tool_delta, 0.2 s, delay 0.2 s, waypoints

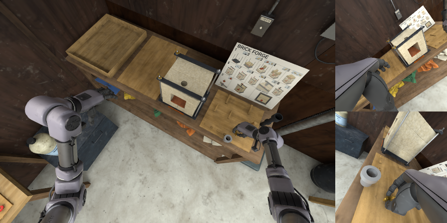R 436 908 212, -2 100 3, -61 -3 79, 3, tips 14 33 125, 21 58 126, 5 44 68, -11 40 60, -27 38 55. L -271 573 234, 0 100 0, -50 0 -87, 96, tips 15 25 117, 27 -118 116, 5 -119 117, -17 -119 114, -42 -113 95. Base. Head 0 68. Camera 934, 0 93 37, 100 0 0

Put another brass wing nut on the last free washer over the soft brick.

R502508461500500500497t504505499i500494498m500501497r500501497l500501498 L500500501500500499500t500500500i500499499m500499501r500500500l500498499 B500499500 E499500
